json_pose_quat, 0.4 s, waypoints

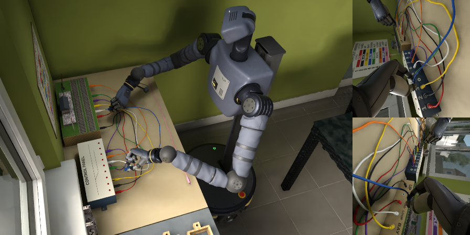R 591 -240 91, 76 -19 -62, 27 96 4, 0, tips 14 36 124, 16 57 125, 7 45 63, -10 43 56, -22 42 51. L 618 134 91, 77 12 -62, -14 99 2, 0, tips 14 -36 124, 16 -57 126, 7 -45 63, -10 -43 56, -22 -42 51. Base. Camera 798 962 1413, -29 -59 -76, -92 38 5
{"right": {"position": [0.591, -0.240, 0.091], "rotation": [0.435, 0.132, 0.890, -0.041], "gripper": 0.000, "thumb": [0.014, 0.036, 0.124], "index": [0.016, 0.057, 0.125], "middle": [0.007, 0.045, 0.063], "ring": [-0.010, 0.043, 0.056], "little": [-0.022, 0.042, 0.051]}, "left": {"position": [0.618, 0.134, 0.091], "rotation": [0.433, -0.058, 0.899, 0.037], "gripper": 0.000, "thumb": [0.014, -0.036, 0.124], "index": [0.016, -0.057, 0.126], "middle": [0.007, -0.045, 0.063], "ring": [-0.010, -0.043, 0.056], "little": [-0.022, -0.042, 0.051]}, "base": [0.000, 0.000, 0.000]}

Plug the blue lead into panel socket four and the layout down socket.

{"right": {"position": [0.623, -0.212, 0.075], "rotation": [0.462, 0.054, 0.885, 0.009], "thumb": [0.016, 0.051, 0.119], "index": [0.018, 0.044, 0.120], "middle": [0.007, 0.045, 0.064]}, "left": {"position": [0.646, 0.116, 0.074], "rotation": [0.459, 0.029, 0.888, -0.003], "thumb": [0.016, -0.051, 0.119], "index": [0.018, -0.042, 0.120], "middle": [0.007, -0.045, 0.064], "ring": [-0.010, -0.043, 0.057]}}
